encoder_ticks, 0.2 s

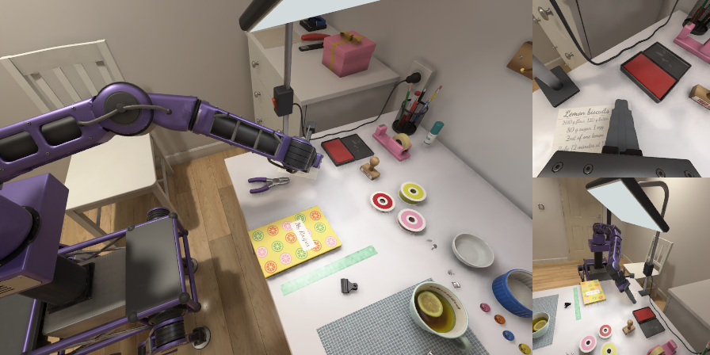R joints -11 80 -40 50 94 52 87, 809 48 15, 51 43 -74, 67 -74 3, 0. Torso joints 66. Camera 498 -411 608, 19 59 -78, 94 -34 -4
1926,2954,1594,2613,3119,2642,3033,0,66

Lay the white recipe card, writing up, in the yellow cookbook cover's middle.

1913,2923,1619,2688,3104,2702,2918,0,65
